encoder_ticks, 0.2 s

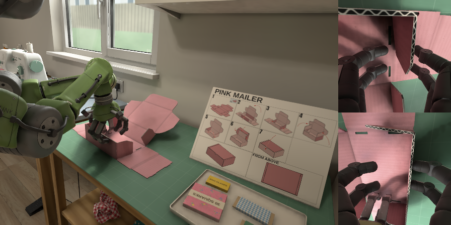R joints -33 -36 76 70 131 123 -12, 411 -17 61, 20 0 -98, -98 0 -20, 49, tips 18 -32 131, 18 33 131, -18 33 131, -18 -32 131. L joints -18 -25 71 54 30 -126 -29, 459 134 17, 6 23 -97, -2 97 23, 38, tips 18 36 146, 18 -18 141, -18 -20 143, -18 36 147. Torso joints 638. Base. Camera 9 -584 417, 75 57 -33, 63 -77 9
1674,1634,2908,2842,3536,3449,1916,49,18,-32,131,18,33,131,-18,33,131,-18,-32,131,1838,1769,2851,2667,2392,617,1713,38,18,36,146,18,-18,141,-18,-20,143,-18,36,147,638,0,0,2048

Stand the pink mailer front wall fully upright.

1674,1635,2909,2841,3534,3449,1916,48,18,-32,131,18,32,131,-18,32,131,-18,-32,131,1837,1772,2835,2662,2379,630,1708,49,19,36,147,18,-29,146,-18,-31,147,-18,35,146,637,0,0,2048
